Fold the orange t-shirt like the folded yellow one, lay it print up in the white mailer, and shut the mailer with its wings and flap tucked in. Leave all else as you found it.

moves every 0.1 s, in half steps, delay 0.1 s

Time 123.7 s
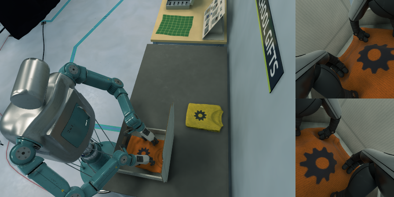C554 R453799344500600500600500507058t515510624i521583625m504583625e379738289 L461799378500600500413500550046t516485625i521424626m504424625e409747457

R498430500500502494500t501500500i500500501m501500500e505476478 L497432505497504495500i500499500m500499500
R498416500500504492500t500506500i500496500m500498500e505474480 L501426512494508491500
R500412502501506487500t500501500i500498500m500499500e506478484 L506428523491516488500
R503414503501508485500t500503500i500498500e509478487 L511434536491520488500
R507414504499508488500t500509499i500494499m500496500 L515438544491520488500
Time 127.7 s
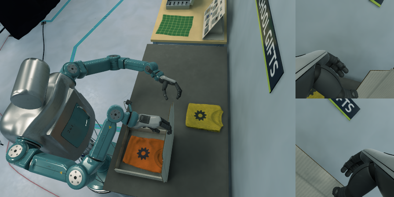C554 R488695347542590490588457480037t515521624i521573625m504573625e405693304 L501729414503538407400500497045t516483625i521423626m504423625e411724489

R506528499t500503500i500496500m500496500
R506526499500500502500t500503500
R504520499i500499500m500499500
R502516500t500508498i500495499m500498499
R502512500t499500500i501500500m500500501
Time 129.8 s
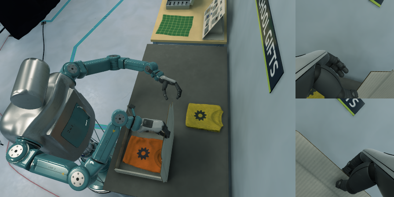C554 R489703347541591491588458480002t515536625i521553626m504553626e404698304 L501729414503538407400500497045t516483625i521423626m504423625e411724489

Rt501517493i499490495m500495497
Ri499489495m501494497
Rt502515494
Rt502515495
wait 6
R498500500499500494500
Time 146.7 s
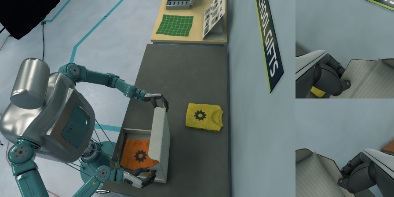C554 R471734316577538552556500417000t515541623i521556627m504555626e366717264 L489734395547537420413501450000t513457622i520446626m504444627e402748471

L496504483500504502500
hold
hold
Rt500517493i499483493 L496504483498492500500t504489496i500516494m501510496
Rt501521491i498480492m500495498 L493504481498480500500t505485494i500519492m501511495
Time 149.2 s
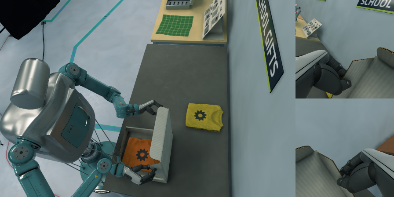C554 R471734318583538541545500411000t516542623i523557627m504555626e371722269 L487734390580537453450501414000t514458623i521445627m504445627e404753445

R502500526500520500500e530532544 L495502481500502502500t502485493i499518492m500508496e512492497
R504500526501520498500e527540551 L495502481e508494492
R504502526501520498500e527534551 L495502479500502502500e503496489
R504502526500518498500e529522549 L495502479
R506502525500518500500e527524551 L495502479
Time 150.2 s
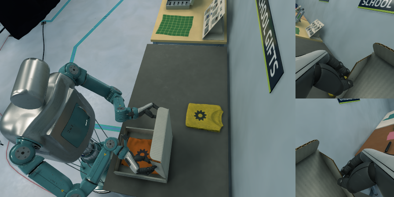C554 R472734323592538506507500400000t515542623i521559627m504557626e383736292 L486734387582537456453500412000t517460623i524444627m504446626e406751442

R510502522e500512518 L498502474500504500500
R510502522 L498502474500504502500
R510502522 L500502473
L498504474
Lt502485494m501510495
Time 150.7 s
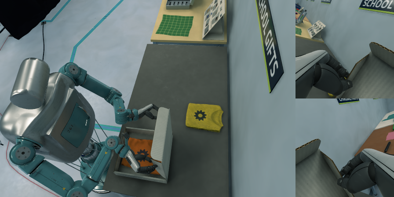C554 R473734324592538505506500400002t515542623i521559627m504558627e383737294 L486734385583537458455500411001t515460623i520443627m503444627e407750440

L497504478
hold
hold
R506502515t497510496i500487496m500497499 L495502479t501491496i500513496m501506497
R505502513t499502500i500498500m500499500 L493502479t500498500i500502500m500501500
R505502513501488498500t500499500i500501500m500501500 L493502481500512502500t500501500i500499500m500499500
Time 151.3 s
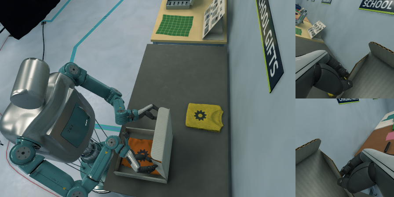C554 R473734324592538506506500400003t515541623i521560628m504558627e383737294 L486734384583537458455501411003t516460623i520441628m503443627e407750439

R503502512502484500500t500499499i499500499m500501499 L496504484500514502500t499502500m500500499
R502502508500480500500t500498500i499499499m500501499 L497504488500520502500t499503500i499501499m500501499
R501502506500476500500t500497500i499499499m500501499 L496504491500526502500t500503500i499498500m500499499
R500502506500470500500t500492501i500505499m500504499 L496504493500530502500t500508500i500495498m501493499
R500502506500468500500t500485501i500506497m500509498 L497506495501534504500t500515500i501495495m501488498
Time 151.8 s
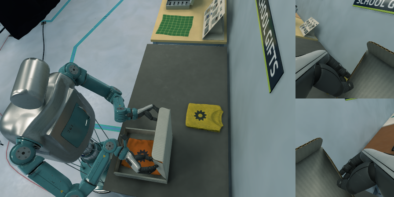C554 R473734325591538517518500402011t515539623i521567628m504563627e380737290 L485733383578536449445501417011t515464624i519436628m502440627e406751444

R499502502502466500500t500481501i500510496m500514498e471482449 L497506497501536504500t500518501i501487494m501485498
R499502502502464500500t500487501i500507496m500513498 L498504499500536502500t500512500i502487493m502485497e503488561
R498500499500464500500t500493500i500503497m501509498 L498502499500536500500t500505500i502491496m502489498
R496500499500466500500 L496500501500536500500
R495500497500466500500i500494500m500497501 L497500505500534500500i501504500m501500500
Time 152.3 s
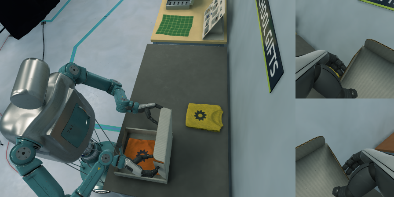C554 R472734326581538545549500413048t515520624i521584623m505581624e370731275 L484734382557537426421500439051t515482624i522415621m505417623e406748462

R495500497500464500500t500499500i501491501m499495502 L497500505500534500500i500507501m501504500
R497500497500464500500i501489501m499494501 L497500505500536500500i500509502m500505501
R497500497502466500500i501487500 L497500505500536500500i500511503m499506501
R495500497502464500500i500486500 L500502506500536500500i500512503m499505501e512454557
R497502495500464500500i500487500 L500502506502536501500i500513502
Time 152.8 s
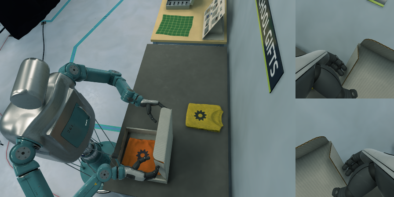C554 R470734325563538568573500431044t515518624i521580624m504575625e363723266 L482734385532537413406500465048t515482624i521416624m505422624e407740477

R496502493500464500500i500490500 L500504506502536501500i500513501
R496502491500466500500 L498504509500536500500i500510500
R494502491500466500500i501498500 L499502511500534500500i500507500
R493502489500468500500i501504501 L499502513500532500500i500502500
R495500489500474500500i500507501 L497502513500528500500i500496500m500500501
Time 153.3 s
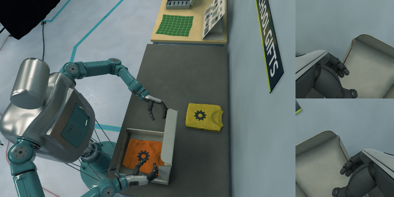C554 R468735324541538583589500455038t515518624i521568624m504575625e363712261 L481734386506538408400500493039t515482624i521430625m504424625e410728487

R497498488500480500500 L497502513500522502500i500494500
R495500489500480500500e532408511 L499502513500520502500
R491502490500478500500i500502500e529432516 L499502513500520500500e507476504
R490506492499478502500i500501500 L497502511500522500500
R490506494499482502500 L491502506500520500500
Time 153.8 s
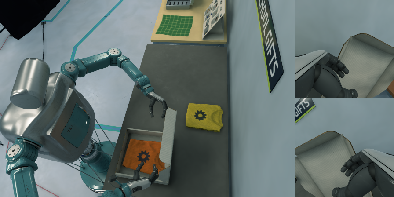C554 R466734321523537590597499475042t515518624i521575625m504575625e370688261 L480735390487538408401500514042t515482624i521425626m504424626e414714492

R491504498498486500500 L493500504500514500500
R494504500500492500500 L494500501
hold
hold
hold
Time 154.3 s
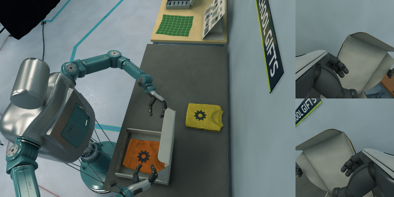C554 R464735320514537592599500485042t515518624i521575625m504575625e373684263 L478735391477538410403500525042t515482624i521425626m504424626e413718491

hold
hold
R500500502
Rm501501501
R500500502
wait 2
R497498497500502500500t500498500i500502500m500502500e492508494 L497500505500498500500t500502500i500498500m500498500
R492498492500506500500t500492500i500508500m500509499e480512486 L495498512500496500500t500508500i500492500m500493500
R486498485500510500500t500487500i500513500m500513499e466514480 L494496518500492500500t500513500i500487500m500487500
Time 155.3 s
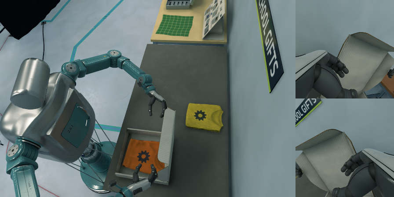C554 R463735320515537592599500483048t515516624i521578625m505579626e371685262 L477735392478538410403500523047t515484624i521422626m504422626e412717492

R481496482500510500500t500484500i500516500m500515500e462512479 L494494524500490500500t500516500i500484500m500484500
R485496481500512500500t500483500i500514500m500516500 L496494524500488500500t500517500i500483500m500483500
R489494482500514500500t500483499i500516499m500516500 L497494521500486500500t500515500i500484499m500483500
R492494485500514500500t500487499i500512499m500512500 L500496518500486500500t500513498i500489498m500488499
R495494487500514500500 L499494515500486500500
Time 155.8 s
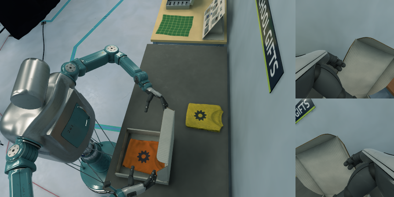C554 R460734315525537589596500473095t515492624i521602625m504602626e363688258 L477734397488538408401500513095t515508624i521397625m504398626e410712497

R495494489500514500500 L499492511500486500500t500503499
R495492489500514500500 L498492509498488500500m500499500
R496492493500512500500 L500494506500488500500
R497494497500514500500 L501492504500486500500
R500494498500514500500 L502492500500484500500
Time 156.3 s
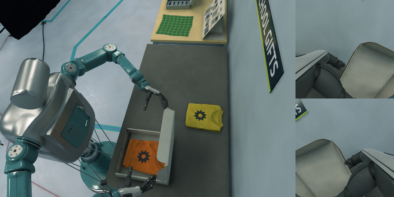C554 R459732313537538585592500460096t515488623i521604625m504606626e355698255 L477732400500538407400500500096t515512623i521399626m504394625e406713500

R501492496500514500500 L503492497500484500500
R505490497500514500500 L504492493500486500500
R507492496500514500500e491538504 L506492490500486500500
R509492496502512500500 L505492488500488500500
R509494496502512500500 L505494488500490500500
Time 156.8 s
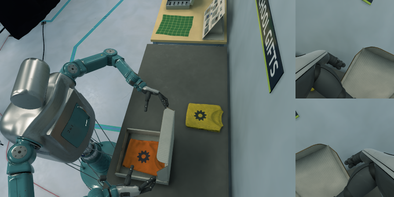C554 R461730311547538580586500449096t515488623i521604625m504606626e352707255 L479730398512538408401500486096t515512623i521399626m504394625e405720497

R508494500500508498500 L504496491500492500500
R504496501500506500500 L502496493500494498500
hold
L501500498500498500500
hold
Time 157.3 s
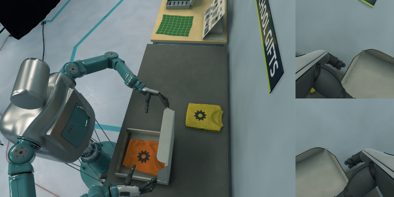C554 R462729311551537577583500445096t515488623i521604625m504606626e352709256 L479729397517538409402500482096t515512623i521399626m504394625e406723495

hold
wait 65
R504500501 L502500500
R507500502 L505498497
R509498502 L509498494
R509498504 L510498491
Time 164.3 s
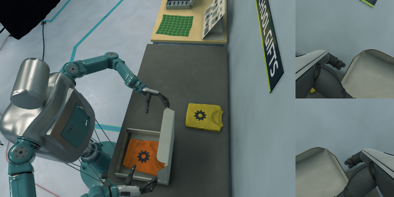C554 R463729312551537577583501445096t515488623i521604625m504606626e353709256 L480729396517538409402500482096t515512623i521399626m504394625e407724494

R512498505 L510498491
R512500507 L510498491
R512500507 L508498492
R510500508 L508498490
R510500508 L507500488e510496491
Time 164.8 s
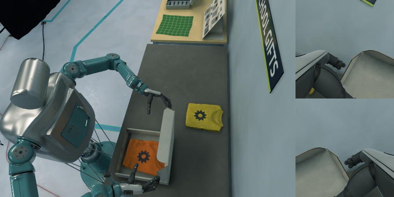C554 R466729313551537577583501445096t515488623i521604625m504606626e356710257 L483728394517538409402500482096t515512623i521399626m504394625e409724491

R510500508 L505500488e510498491
R507500511 L501500487
R501500512 L497500488
R497500513 L493500489
R495500514 L489500490
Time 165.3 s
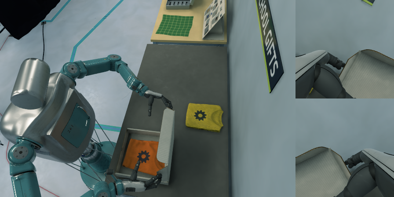C554 R468729316551537577583500444096t515488623i521604625m504606626e358712259 L483728391517538409402500482096t515512623i521399626m504394625e411725489

R495500512 L489500490
R493500512i500501500 L489500490i500495498
R493500512i500501500 L487500491i501494498
R491500513 L485502491i501494498
R493500512 L488502493
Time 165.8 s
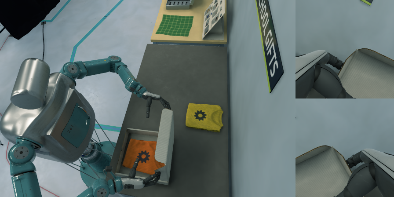C554 R466729319552537577583500444096t515488623i521607624m504606626e358713259 L480728388517538409402500481096t515512623i521394624m504394625e410727488

R494500510 L490500494
R496500509 L493500496
R496502507 L495500497i501502501
Ri501499500
L500500498i501503501
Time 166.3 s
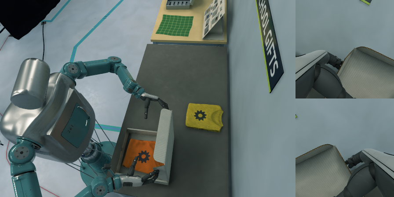C554 R464729321552537577583500444096t515488623i521607624m504606626e358714259 L478728387517538409402500481096t515512623i521391623m504393625e410727488

Li501504501
Ri501500500 Li501504501
Ri501501500
Ri501502499 Li502503502
hold
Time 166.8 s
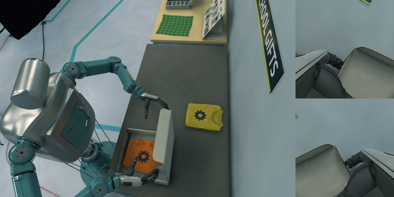C554 R464729321552537577583500444096t515488623i521604625m504606626e358714259 L479728387517538409402500481096t515512623i521393623m504393625e410727488

Ri501502499 Li501504502
hold
hold
Li501504501
Ri501503499
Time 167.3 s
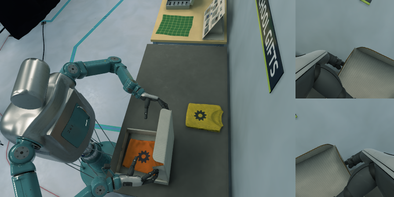C554 R464729321552537577583500444096t515488623i521604625m504606626e358714259 L479728387517538409402500481096t515512623i521394624m504393625e410727488

hold
Ri501503499 Li501500500
Ri501502499 Li501497499
Li501496499
Ri501500500 Li501496499
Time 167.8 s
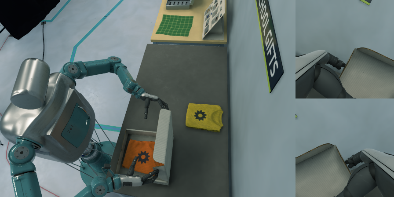C554 R464729321552537577583501444096t515488623i521607624m504606626e358714259 L479728387517538409402500481096t515512623i522398626m504393625e410727488

Li500496499
hold
hold
Ri501500500
hold
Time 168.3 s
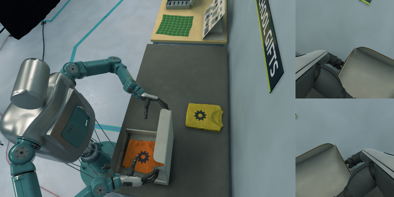C554 R464729321552537577583501444096t515488623i522607624m504606626e358714259 L478728387517538409402500481096t515512623i521393624m504393625e410727488

Ri500499500
hold
Li500502501
hold
hold
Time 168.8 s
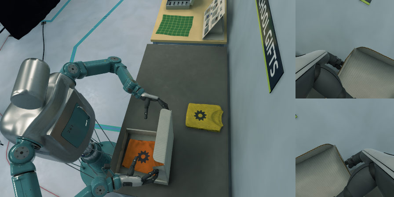C554 R464729321552537577583500444096t515488623i521604625m504606626e358714259 L479728387517538409402500481096t515512623i521393624m504393625e410727488

Ri501502499
Ri501503498 Li501503501
Ri501503498 L500500498
R499500502i501504498 L495500495
R495500503i501505498 L492502492
R491500506i501505497 L487502491
R490502509500498498500 L484502492i500504501
R488502509i501504498 L481502490
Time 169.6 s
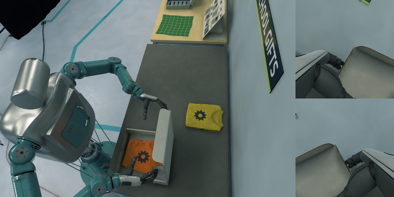C554 R463729321552537577583500444096t515488623i521607624m504606626e357715259 L477729387518538409402500481096t515512623i522392623m504393625e410728487

R486502512500498498500 L482504492500502498500
R486502512i501503498 L480504493i500505501
R484504512500498498500 L480506495498502499500
R484506510499498496500 L481506497498502499500i500507502
R483506508499498496500 L479506497499502496500i500511504
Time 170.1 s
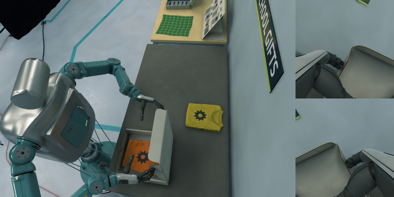C554 R459730324552537577583499444096t515488623i521609623m504606626e355716259 L472730386519537409402502481096t515512623i521393623m504393625e408731488

R483506508499498496500 L481506497i500513504
R483506508499498496500i502501499e487504499 L481508497499502496500
R485506508499498496500i502501499e487504499 L479510497i500511502
R483508508501498496500i502501499e487506499 L479510497500504498500i500509502
R485508508i502501499 L483508498500504498500i500509502
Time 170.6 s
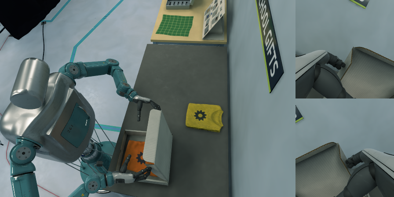C554 R455731325553536577583495444096t515488623i521609623m504606626e351718259 L468731386520536409402505480096t515512623i521400626m504393625e404733489

R487506505500498498500i502501499 L487508497
R491504504500498498500 L489506497500502498500i500508502
R493502506500498498500 L491506496
Ri502500499 L493504496i499507501
Li499506501
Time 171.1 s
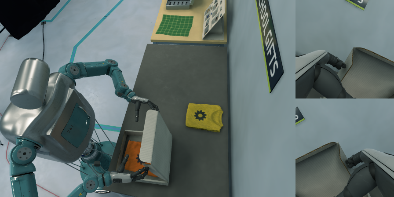C554 R452733325554535576583494444096t515488623i521609623m504606626e349720259 L465732387521535409402507480096t515512623i521403627m504393625e401735490

hold
Li500504501
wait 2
Li499504500
Li499503500
hold
Ri501500499
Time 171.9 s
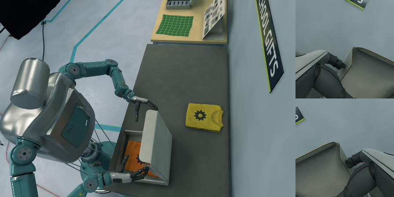C554 R452733325554535576583494444096t515488623i521608623m504606626e349720259 L465732387521535409402507481096t515512623i520402626m504393625e401735490

Li500504501
Li500505501
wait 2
Li500506501
hold
Li501506501
Ri502500499 Li501506501
Li501507502
hold
Li500508501
Li500507501
hold
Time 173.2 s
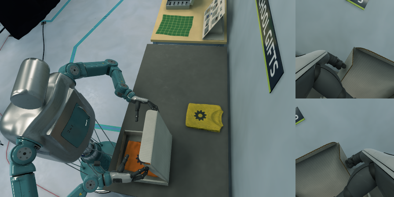C554 R452733325554535576583494444096t515488623i521608623m504606626e349720259 L465732387521535409402507480096t515512623i521404626m504393625e401735490

hold
Ri502500499
hold
Li499507501
hold
hold
hold
hold
Ri502501499
hold
hold
Li500506501
Ri503501499
Ri503501499
Ri502501499 Li501506501
R501500504i502502499
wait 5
Li500505501
Ri501501499
Ri501501499
Ri501501499 Li499505501
Ri501501499
R495502503i501501499 L495504497i499504501
R489504505500498498500 L489506497
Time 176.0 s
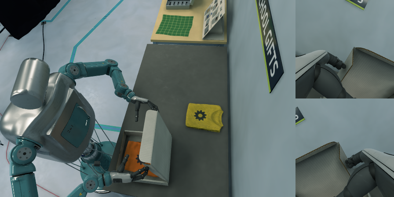C554 R452733325554535576583494444096t515488623i521608623m504606626e348720259 L465732387521535409402507481096t515512623i521404627m504393625e401735490

R483508506i501501499 L481510499500502500500i500503500
R477510508500498498500 L475512500500502498500e486502510
R475512508499498496500 L473514500i500502500
R473514509 L471516501500502498500i500505501
R473514507499498496500 L471516501500502498500i500506502
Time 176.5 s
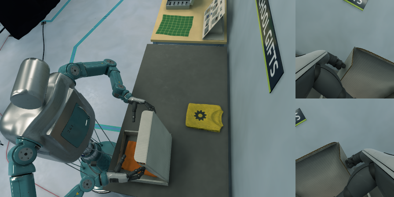C554 R447735326555534576582492444096t515488623i521609623m504606626e344722259 L460734387521534408402509481096t515512623i521402626m504393625e398736492

R473516507 L473516500500502498500
R475516508499498496500i501500499 L473518500500502498500i500504501
R475516508 L473518500499502496500i500503500
R475518508501496496500 L473518500i500502500
R475520508501496496500 L475518500500502498500i500501500
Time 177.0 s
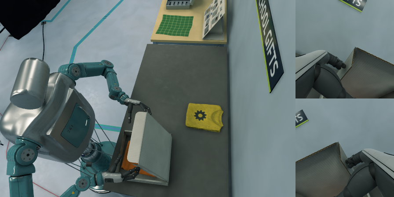C554 R440739327556533576582489444096t515488623i521609623m504606626e337725259 L452739389522533408403512481096t515512623i521402626m504393625e390740493

R475520508499498496500 L475520500499502496500
R477520508499498496500i501499500 L475522500i499502500
R477520508499498496500i501499500 L476522502501502498500
R477522508499498496500i501499500 L478520501501502496500i499504501
R477522508 L478520501499502496500
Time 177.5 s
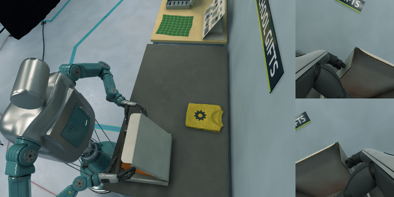C554 R434744328557531576582485444096t515488623i522608623m504606626e331728261 L447743390523532408403515481096t515512623i521402626m504393625e383743494

R477522508500498498500 L477522499e476508502
R479520507500498498500e473522515 L479522499500502498500i500504501e478506501
R483518506500496498500e472524519 L482520500
R487516507500496498500e477520516 L485516499
R491512506500498498500 L489512499500502500500
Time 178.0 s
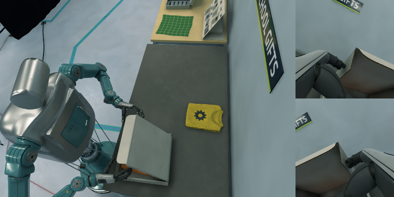C554 R429749329558530576582483445096t515488623i522608623m504606626e324733265 L441748390524531408403517481096t515512623i521402626m504393625e376745495

R495508505 L495508497i500503500
L497506497
Ri500500499
Ri500500499 Li500506502
Li500507502
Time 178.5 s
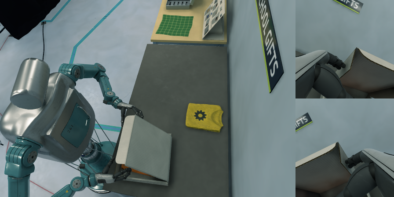C554 R428750329558530576581483444096t515488623i521608623m504606626e321735266 L440749390524531408403518481096t515512623i521402626m504393625e374746494

Li500506501
Li500504500
L499502496500502500500i500503500
hold
hold
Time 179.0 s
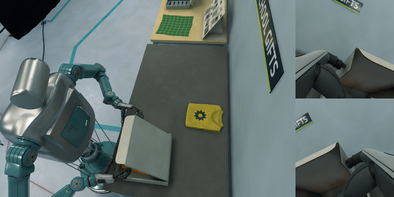C554 R428750329558530576581483444096t515488623i521608623m504606626e321735266 L440749390524531408404518481096t515512623i521403626m504393625e374746494

Li500504501
Ri501501499 Li500505501
hold
Ri502501499 Li500506501
hold
hold
Ri501501499 Li500507501
Ri501501499
Ri501501499
Ri501501499
Ri501501499
hold
Ri501502499
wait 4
R495504503 L495504497
R491510504 L489510499
R487514505 L485514499500502502500
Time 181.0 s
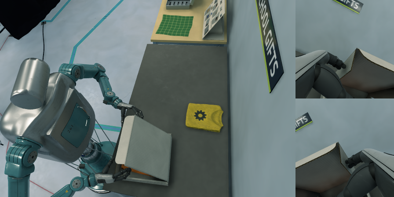C554 R427751329558530576581483444096t515488623i521608623m504606626e320736267 L440750391524531408404518481096t515512623i521404626m504393625e372746494

R485518506500498502500e479512514 L483518498
R483520506i501501499e477512516 L481520499500502502500
R483520504500498502500i501501499e477512516 L482522500
R484520504i501501499e479510514 L482522500501502504500
R485522506500498502500e481508513 L484522500
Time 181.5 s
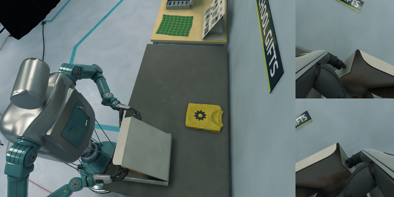C554 R423756330558530576582484444096t515488623i521608623m504606626e314739271 L435755391524531408403516481096t515512623i521405626m504393625e367747494

R485522506e483506513 L483522498
R485522506499498502500e483506513 L483522498500502502500i499505501
R487522505 L483524498
R487524505500498502500i501500499 L485524499501502504500
R487524505500498502500 L485524499
